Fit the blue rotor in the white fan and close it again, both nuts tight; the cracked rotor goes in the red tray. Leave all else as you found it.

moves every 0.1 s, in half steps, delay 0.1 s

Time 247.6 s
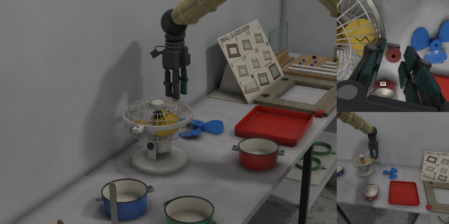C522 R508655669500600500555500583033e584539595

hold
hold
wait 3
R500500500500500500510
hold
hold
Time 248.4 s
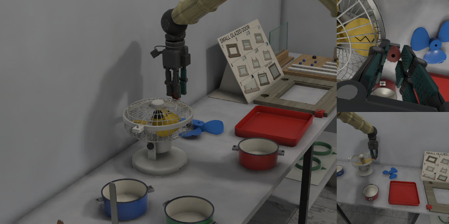C522 R508655669500600500555500583030e584539595

R501500498
R501498498
R500492500
hold
R500504500
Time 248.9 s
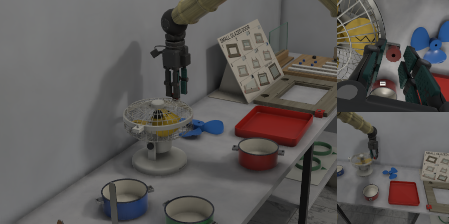C522 R508654668500600500555500584033e584539595

R500512500
hold
hold
R501498498500500500479
hold
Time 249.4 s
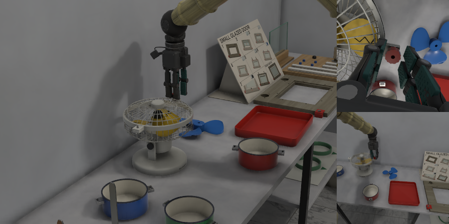C522 R508655669500600500555500584033e583539595

hold
hold
hold
hold
R500500500500470500500
R500500500500436500500
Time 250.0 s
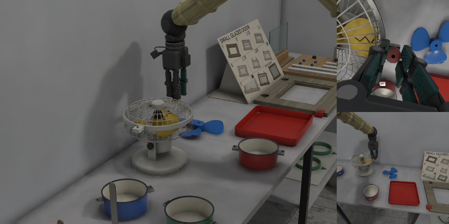C522 R508655669500600500555500584022e583539595

R500500500500410500500e532474557
R500500500499394502500
R500500500497388500500
R501500498497386500500
R506502499500382497500
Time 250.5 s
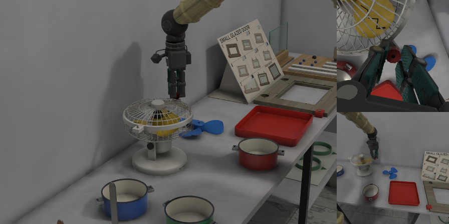C522 R508655669499600501475499597022e591533610

R510502503502380494500e534496580
R510502510504384495500e533500579
R509502512502386497500e532502573
R505502509504384498500e530506572
R501500508504384501500e532510570
